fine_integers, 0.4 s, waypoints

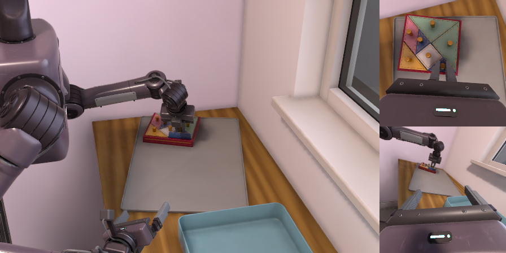R 296 -158 153, 54 84 -7, 78 -46 43, 110. L 521 375 71, 21 49 -84, 92 -40 0, 13. Base. Camera 137 -1140 959, 23 84 -49, 97 -26 1
29639,-15801,15348,-15414,-13673,-18449,11000,52087,37476,7069,-23061,-15063,-6678,1321,0,0,0

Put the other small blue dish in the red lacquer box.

29630,-15786,15349,-15408,-13675,-18458,11000,52071,37427,6005,-23079,-15056,-6672,46,-3,6,-1
